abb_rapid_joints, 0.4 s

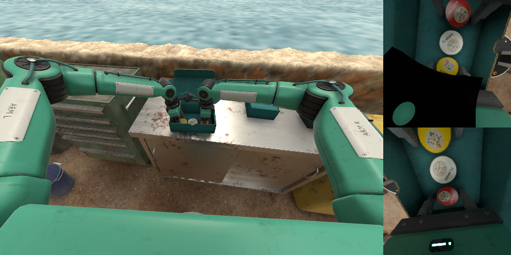R joints 90 19 -102 85 91 -78 -24, 625 -38 918, 0 0 -100, 100 0 0, 65. L joints 100 28 -117 91 108 -54 -35, 626 85 917, 1 -26 -96, -100 -1 0, 65. Torso joints 648. Base. Head 3 49. Camera 135 4 1436, 65 3 -76, 5 -100 0
T_ROB_R: MoveAbsJ [90.2,19.0,-102.0,85.4,90.9,-77.9,-23.9], vmax, fine, tool0;
T_ROB_R: g_MoveTo 64.8;
T_ROB_L: MoveAbsJ [99.8,28.3,-117.3,91.4,107.7,-54.2,-34.7], vmax, fine, tool0;
T_ROB_L: g_MoveTo 65.4;
Set_torso [648.0];
Set_base [0.0,0.0,0.0];
Set_head [2.9,48.8];

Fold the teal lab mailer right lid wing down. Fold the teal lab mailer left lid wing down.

T_ROB_R: MoveAbsJ [93.5,19.6,-101.4,86.5,93.6,-79.8,-23.8], vmax, fine, tool0;
T_ROB_L: MoveAbsJ [103.3,29.1,-116.4,92.8,109.9,-56.8,-34.4], vmax, fine, tool0;
Set_base [-0.1,0.0,0.0];
